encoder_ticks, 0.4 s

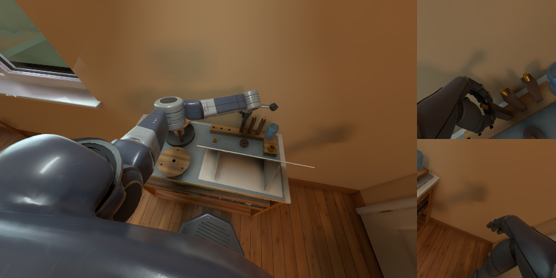R joints 86 57 -37 83 61 -95 -30, 392 -572 300, 0 0 -100, 100 0 0, 96, tips 15 -12 123, 21 106 124, 4 106 125, -13 107 122, -28 104 102. L joints 9 71 -84 55 37 -67 67, 667 54 164, 0 0 -100, -98 -21 0, 16, tips 16 -31 124, 23 -62 125, 6 -61 126, -10 -40 65, -21 -39 58. Torso joints 653. Base. Head 23 55. Camera 100 26 723, 53 23 -82, 39 -92 0
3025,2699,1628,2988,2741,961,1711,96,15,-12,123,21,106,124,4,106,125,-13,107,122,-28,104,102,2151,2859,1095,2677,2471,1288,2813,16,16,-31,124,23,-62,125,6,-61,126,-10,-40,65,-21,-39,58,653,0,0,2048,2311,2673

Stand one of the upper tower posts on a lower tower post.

3026,2699,1628,2989,2741,961,1711,96,15,-12,123,21,106,124,4,106,125,-13,107,122,-28,104,102,2164,2882,1114,2706,2484,1252,2799,0,16,-47,119,23,-56,123,6,-52,122,-10,-40,60,-21,-39,54,653,0,0,2048,2310,2673
